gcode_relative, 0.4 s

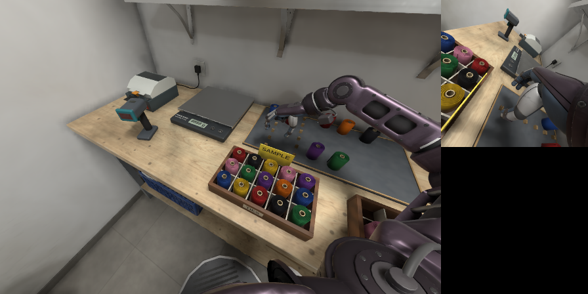R 446 -315 130, 5 9 -99, 76 64 9, 54, tips 13 6 104, 20 73 105, 5 72 105, -9 34 55, -18 33 50. Base. Camera 127 -25 460, 66 -18 -73, -27 -96 0

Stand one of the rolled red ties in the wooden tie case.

G91 G1 X8.8 Y-36.1 Z-2.0 A1.7 B1.0 C-15.3 S53.6
